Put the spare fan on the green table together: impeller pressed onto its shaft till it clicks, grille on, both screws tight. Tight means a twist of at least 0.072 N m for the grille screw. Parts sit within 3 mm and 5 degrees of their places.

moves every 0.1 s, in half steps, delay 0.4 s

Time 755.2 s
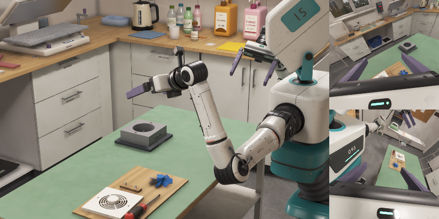C522 R577667748459552425409481537128e636695825 L482647654445546569581509558128e546685591

hold
B496500505
B487500517
B475499532
L505498493 B464498546
R504498496 L505498493 B455498558
L504498496 B449498565
B447497567
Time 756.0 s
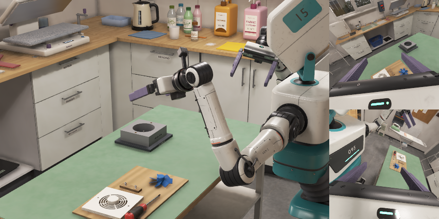C522 R579667742463552423407481532128e634695822 L488648643441546566578509562128e556685584

B449496566
B454497560
B462498551
B472499538
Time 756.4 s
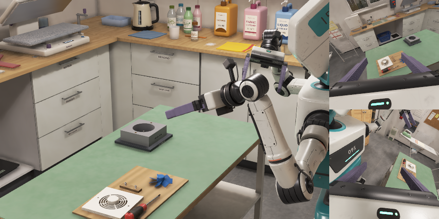C522 R591667719479552417403481513128e629695809 L521648604430546554564509576128e598685560

B483499523
L494502505 B495500509
R496502504 L493502507 B508500509
B519500521
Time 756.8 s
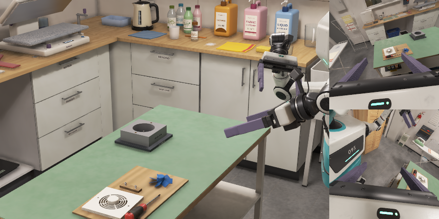C522 R603667703492552415402481498128e626695797 L553647578422546542551509585128e636685547

R496502498 L496502498 B529501537
B538502549
L500502496 B545503559
B550503566
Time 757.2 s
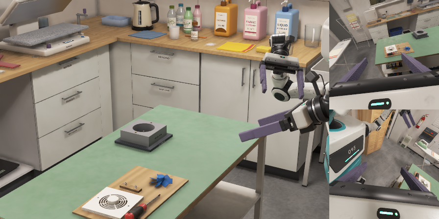C522 R600667701496552414402481493128e619695796 L555647574420546538547509588128e640685546

R498500498 L500500498 B553503570
B555504572
B554504570
B550503566
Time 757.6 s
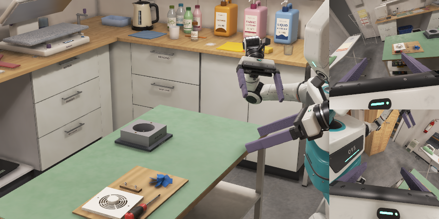C522 R578667688511552415405481476128e580695785 L557647556414546524531509595128e645685543

B544503559
B537502549
B528501537
L500500502 B518500524
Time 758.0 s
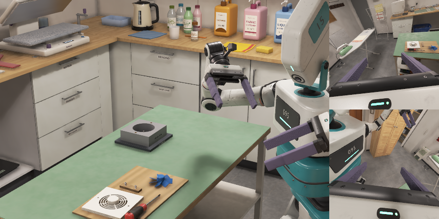C522 R554667668529552420412481456128e535695763 L562648534411546505510509599128e651685541

R502498504 L500498504 B508500510
hold
hold
L500500500
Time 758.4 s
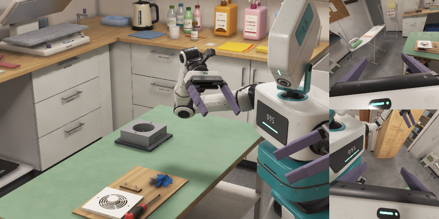C522 R543667654539552424418481445128e513695746 L567648522412546494498509600128e655685540

hold
hold
hold
R488508503506502501460
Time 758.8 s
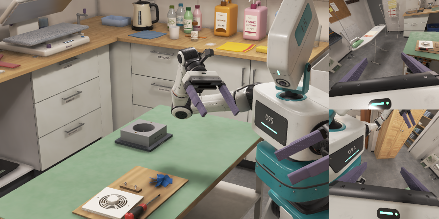C522 R543667654539552424418481446128e513695746 L567647522411546494498509600128e655685540

R472518505514504503460
R457528510524506504460
R447538515530508503500
R444544520533512505460
R442548524533514507464e500466516
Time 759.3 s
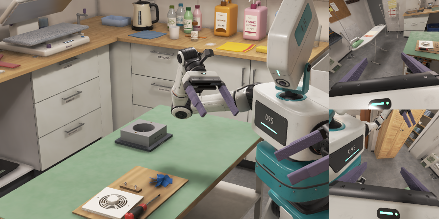C522 R541668655538555425418482446128e512694746 L567647522412546494498509600128e655685540

R442550528533516507500e505456534
R443554534533518505500e507458533
R445556538531520505500e509468531
R445558538529522505500e509474529 Le500498500
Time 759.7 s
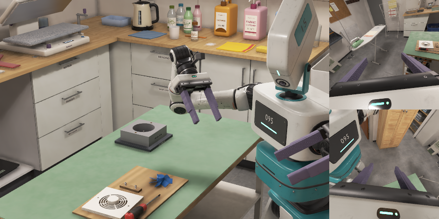C522 R530677658531571437415492449063e511687747 L567647522412546494498509600128e655685540

R448560541529522505500e508482521
R452560545529522505500e508484521
R452560545529524505500e508484521
R452562545527524507500e506490518
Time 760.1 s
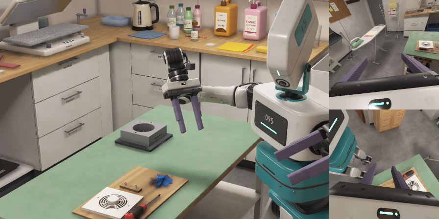C522 R517689666520586453408500460056e513679754 L567647522412546494498509600128e655685540

R454566547527524507500e508488515 Le500504500
R454568547529524505500e505492510
R454568545527524505500e500504500
R456572543525522506500e498514500
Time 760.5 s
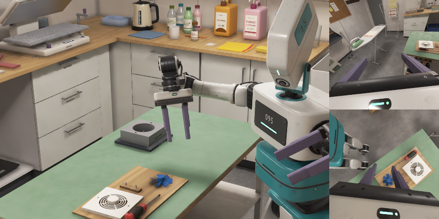C522 R506703675510595470403504478056e515677759 L567647522411546494498509600128e655685540

R464576538522518504500e500518500
R473576531519514504500
R485564516510508503500
R496546504
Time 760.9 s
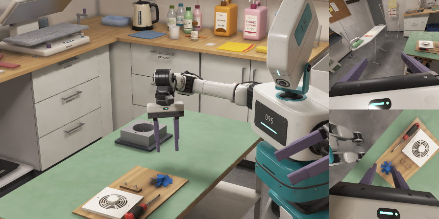C522 R496718686503599489400502496056e516677760 L567647522412546494498509600128e655685540

R500524500
hold
R500500500
hold
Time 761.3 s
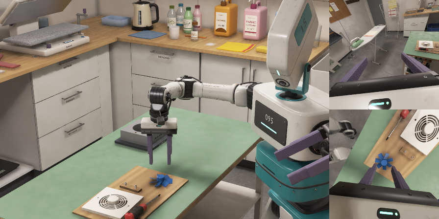C522 R491733691501600500400500505056e516682760 L567647522412546494498509600128e655685540

hold
R502516498500500500488
R502532496
R502536496
R502534496
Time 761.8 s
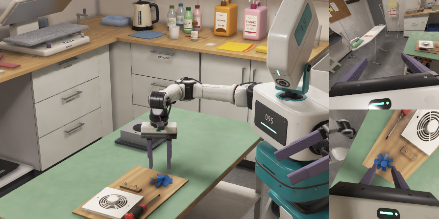C522 R491735691500600500400500505056e516682760 L567647522412546494498509600128e655685540

R502532498
R500526498
R500514500
R500504500
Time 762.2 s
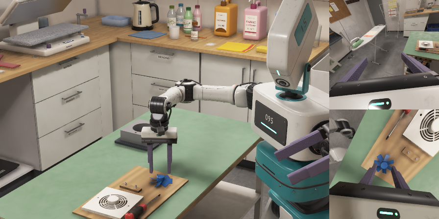C522 R491742690500600500400500505044e516685760 L567647522412546494498509600128e655685540

hold
R500500500500500500460
R500500500500500500460
R500500500500500500460
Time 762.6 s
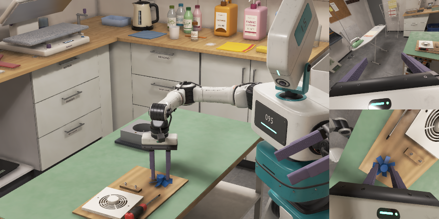C522 R491746690500600500400500505044e517686760 L567647522412546494498509600128e655685540

hold
R500500500500500500460
R500500500500500500490
R500500500500500500490
R500500500500500500490
hold
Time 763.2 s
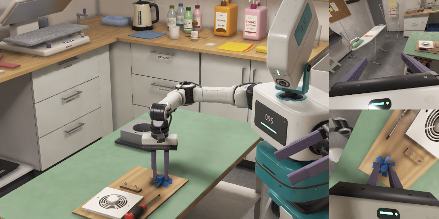C522 R491746690500600500400500505028e517686760 L567647522412546494498509600128e655685540

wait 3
R500480500
R498458502
R497434512500502500500
R495422529500504500500
R491428551500506500500
R485444574500506500500
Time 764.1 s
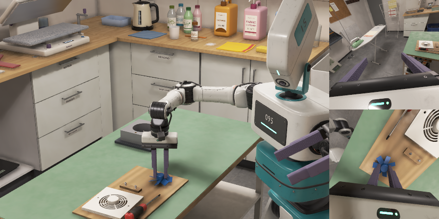C522 R491742690500600500400500505028e516685760 L567647522412546494498509600128e655685540

R481466588500508500500
R479484596500510500500
R482496598502508500500
R482500598502508500500
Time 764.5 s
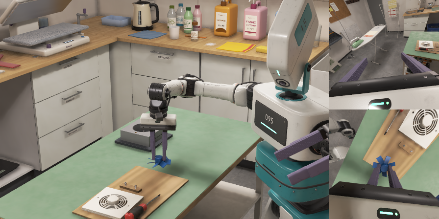C522 R489727701500600500400500509028e520679767 L567648522411546494498509600128e655685540

R480500600502510500500
R480500600500510500500
R480502598500510500500
R480500598502510500500
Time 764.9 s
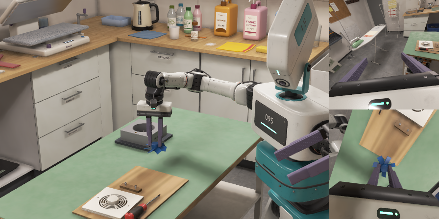C522 R485725723500600500401500516028e530678779 L567647522411546494498509600128e655685540

R480500598502510500500
R480500598502510500500
R480500598500508502500
R480500598500508502500
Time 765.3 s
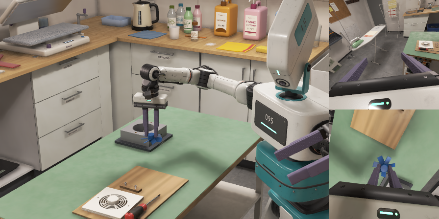C522 R480725745500600499403500524028e539678787 L567647522411546494498509600128e655685540

R480502598502510500500
R480504598502510500500
R481508592502508502500
R482514582502508502500
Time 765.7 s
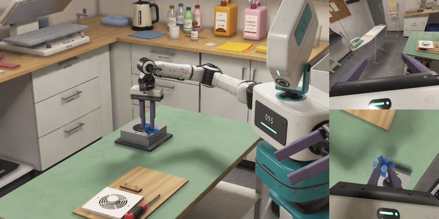C522 R476725767500600499405500530028e544677791 L567647522411546494498509600128e655685540

R487524552
R494532521
R499522506
hold
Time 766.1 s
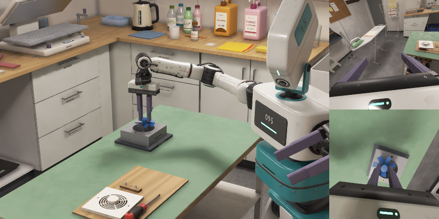C522 R471727790500600499407500538028e544677791 L567647522411546494498509600128e655685540

R500500498500502500500
hold
hold
hold
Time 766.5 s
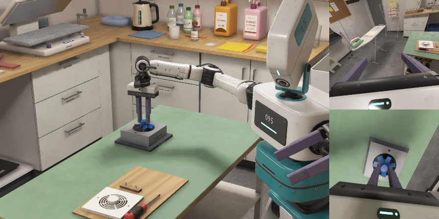C522 R471731791500600500407500537028e545678791 L567647522411546494498509600128e655685540

hold
R498510500
R496520500
R496522500
R498518500
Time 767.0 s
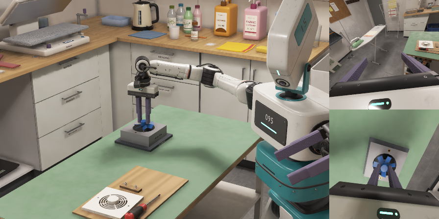C522 R471731791500600500408500538028e544678791 L567647522412546494498509600128e655685540

R500518500
R500518500
R500516500
R500516500
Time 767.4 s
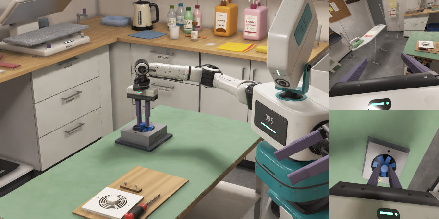C522 R470735791500600500408500538028e544679791 L567647522412546494498509600128e655685540

R500510500
hold
R500500500
hold
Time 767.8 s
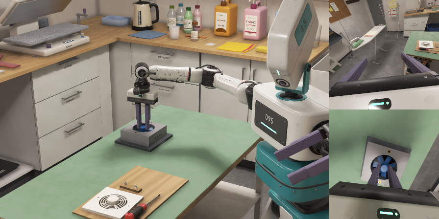C522 R470739791500600500408500538028e545679791 L567647522412546494498509600128e655685540

hold
R500506500
R500514500
R500520500
R500526500
R500534500
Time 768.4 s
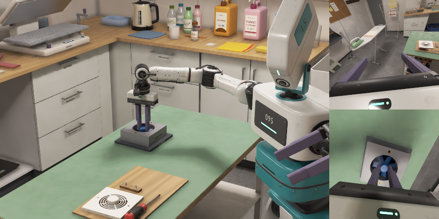C522 R470740791500600500408500538028e545679791 L567647522412546494498509600128e655685540

R500542500
R498548500
R500554500
hold
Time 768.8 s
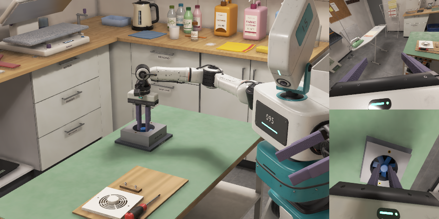C522 R470740791499600500408499539028e545679792 L568648522411546494498509600128e655685540

hold
hold
R498554500
hold
hold
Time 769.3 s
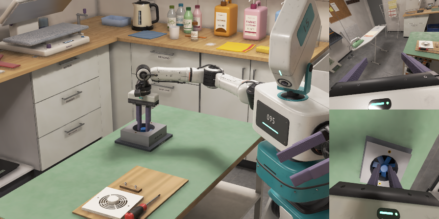C522 R470741791498600500408498539028e545679792 L568648521411546494498509600128e655685540

R498540500
R498524500
R500510500
R500498500
R498496500
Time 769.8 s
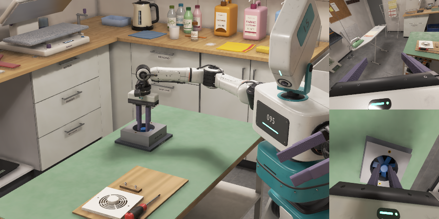C522 R470741791499600500408499539028e545679791 L568648521411546494498509600128e655685540

hold
hold
hold
R500500500500500500500
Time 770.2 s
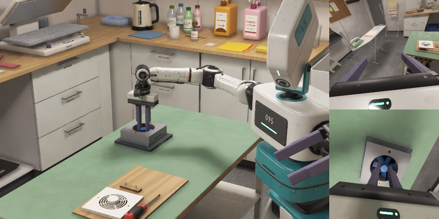C522 R470741791500600500408500539028e545679792 L567647522412546494498509600128e655685540

hold
hold
hold
R500500500500500500517
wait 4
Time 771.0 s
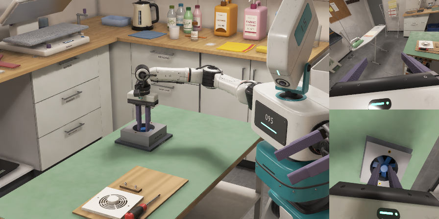C522 R470741791500600500408500539028e545679792 L567647522412546494498509600128e655685540

hold
R500478500
R499458494498500500525
R494456462494502503500
R491464427492504505500
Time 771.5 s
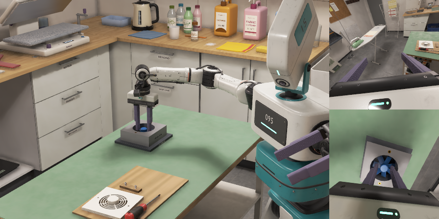C522 R470741791500600500408500539045e545679792 L567647522412546494498509600128e655685540

R487480407489506507500
R486492397487506507500
R486498395487506507500
R485500393487506507500
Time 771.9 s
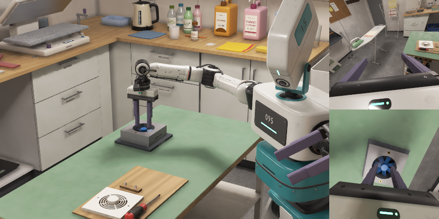C522 R469733785498600497408500540068e544679791 L567647522412546494498509600128e655685540

R488500395485508508500
R486500395485508510500
R486500395487506509500
R486500395487506507500
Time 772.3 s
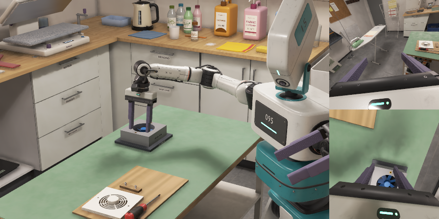C522 R466731762492599489410498544070e542679790 L567647522412546494498509600128e655685540

R486498395485506508500
R486498395485506508500
R486498397487508509500e474508476
R486498397487508509500e471502475
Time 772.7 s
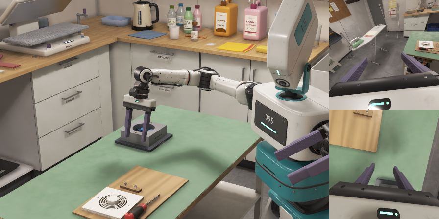C522 R463730739485597479413497549070e538681786 L567647522412546494498509600128e655685540

R486498395487506509500e469508469
R484498395487506509500
R486498395485506508500
R486498397485506508500
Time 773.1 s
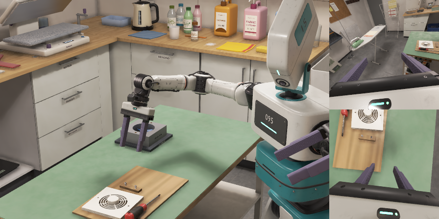C522 R460730715477593471416497554070e531683781 L567647522412546494498509600128e655685540

R486498397487508509500
R486498397487508509500
R486500397487506509500
R486502399487506509500
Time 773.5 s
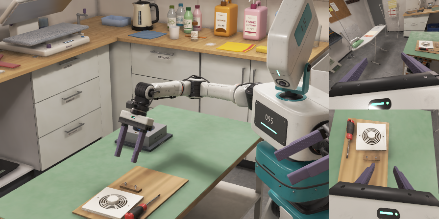C522 R457730692470588462419498559070e524687772 L567647522412546494498509600128e655685540

R487510405487506507500
R490520417489506507500
R493530448492504505500
R496534480e499510492
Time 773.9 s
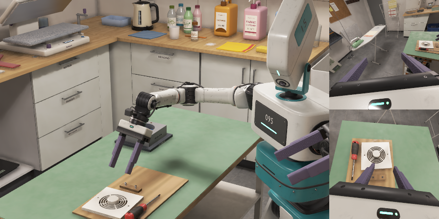C522 R454730668462582456423499563070e517690759 L567647522412546494498509600128e655685540

R500522498
hold
R500500500
hold
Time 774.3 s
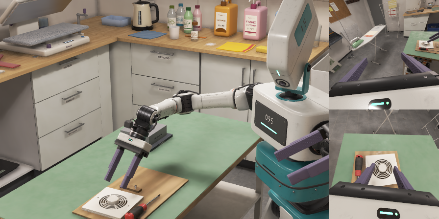C522 R452735653458577452425500566070e514694752 L567648522412546494498509600128e655685540

hold
hold
R495512494500500500486
R491526487
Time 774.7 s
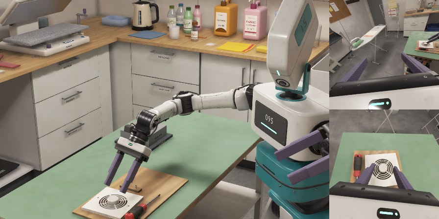C522 R452736653458577452425500566070e514694752 L567647522412546494498509600128e655685540

R490530485
R493526487
R493526491
R493524493
R498514496
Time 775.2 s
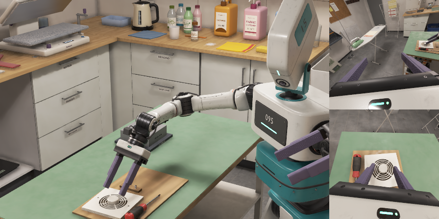C522 R450740651458577452425500566070e514696749 L567647522412546494498509600128e655685540

hold
R500500500
R498500500500500500460
R500500500500500500460
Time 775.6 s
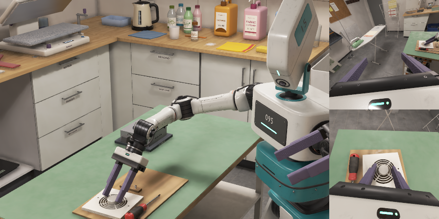C522 R449745649458577452425500566056e514698747 L567647522412546494498509600128e655685540

R500498500500500500460
hold
R500500500500500500460
R500500500500500500490
